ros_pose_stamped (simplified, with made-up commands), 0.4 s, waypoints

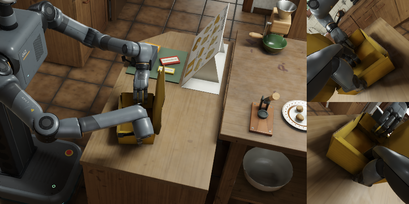R 630 -135 819, 4 -2 -100, -21 98 -3, 15, tips 16 36 124, 26 69 124, 6 67 125, -14 67 121. L 572 70 866, 6 -12 -99, -18 97 -13, 50, tips 16 -13 123, 27 -80 124, 6 -80 125, -15 -77 121. Base. Camera 861 -1195 2179, -12 69 -72, 98 21 4
right_pose: {position: {x: 0.6302, y: -0.1355, z: 0.8193}, orientation: {x: -0.104, y: 0.994, z: -0.014, w: 0.019}}
right_gripper: {position: 0.0152}
right_thumb: {thumb_x: 0.0162, thumb_y: 0.0364, thumb_z: 0.1238}
right_index: {index_x: 0.0256, index_y: 0.0691, index_z: 0.1236}
right_middle: {middle_x: 0.0056, middle_y: 0.0672, middle_z: 0.1247}
right_ring: {ring_x: -0.0143, ring_y: 0.0666, ring_z: 0.1208}
left_pose: {position: {x: 0.5718, y: 0.0702, z: 0.8661}, orientation: {x: -0.094, y: 0.993, z: -0.064, w: 0.026}}
left_gripper: {position: 0.0499}
left_thumb: {thumb_x: 0.0165, thumb_y: -0.0134, thumb_z: 0.1234}
left_index: {index_x: 0.0265, index_y: -0.0796, index_z: 0.1243}
left_middle: {middle_x: 0.0056, middle_y: -0.0800, middle_z: 0.1247}
left_ring: {ring_x: -0.0152, ring_y: -0.0766, ring_z: 0.1210}
base: {forward: 0.0000, left: 0.0000, turn_left: 0.000}

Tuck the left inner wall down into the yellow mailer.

right_pose: {position: {x: 0.6300, y: -0.1364, z: 0.8142}, orientation: {x: -0.103, y: 0.994, z: -0.013, w: 0.016}}
right_gripper: {position: 0.0130}
right_thumb: {thumb_x: 0.0167, thumb_y: 0.0396, thumb_z: 0.1226}
right_index: {index_x: 0.0256, index_y: 0.0689, index_z: 0.1243}
right_middle: {middle_x: 0.0056, middle_y: 0.0682, middle_z: 0.1254}
right_ring: {ring_x: -0.0143, ring_y: 0.0674, ring_z: 0.1211}
left_pose: {position: {x: 0.5807, y: 0.0787, z: 0.8493}, orientation: {x: -0.096, y: 0.995, z: -0.031, w: 0.025}}
left_gripper: {position: 0.0379}
left_thumb: {thumb_x: 0.0174, thumb_y: -0.0211, thumb_z: 0.1224}
left_index: {index_x: 0.0264, index_y: -0.0746, index_z: 0.1243}
left_middle: {middle_x: 0.0056, middle_y: -0.0765, middle_z: 0.1241}
left_ring: {ring_x: -0.0151, ring_y: -0.0731, ring_z: 0.1210}
